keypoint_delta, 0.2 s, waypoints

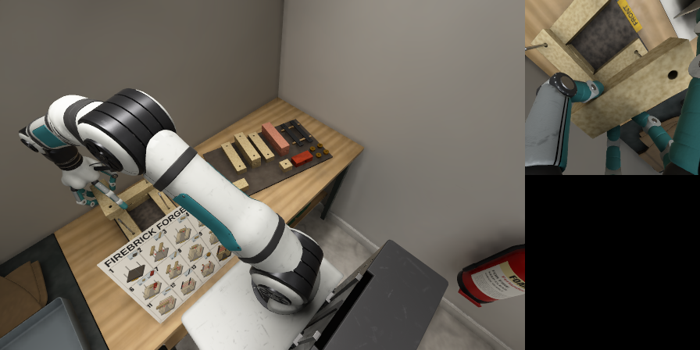R -523 649 423, 1 100 0, -75 1 -66, 47, tips 0 -30 146, 112 -36 129, 18 27 146, -18 27 146, -111 -36 130. Base. Camera 899, 0 79 61, 100 0 0

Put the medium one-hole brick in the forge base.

R485537492486499494511499509t500530482i500500500m484475485r515476486l500500500 B500500500
